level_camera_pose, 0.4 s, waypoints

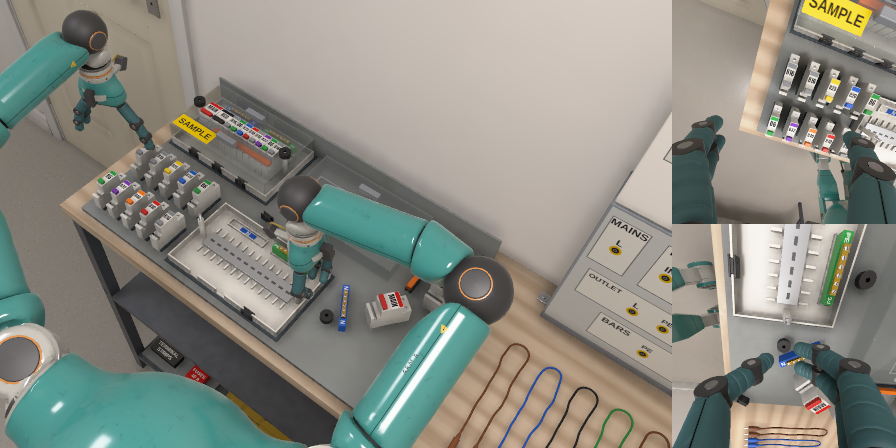R 14 1006 612, 11 99 -3, 44 -2 90, 21, tips 0 -20 145, 12 19 147, -12 19 146. L -382 939 904, 0 100 0, 93 0 -36, 126, tips 0 75 145, 12 -74 147, -12 -74 147. Base. Camera 1126, 4 80 60, 100 -6 0
R503751403511599497544498590021t500500500i500500500m500500500 L405735476500600500593500464126t500500500i500500500m500500500 B500500500

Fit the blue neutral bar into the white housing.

R511753404515599498588488547022t500499500
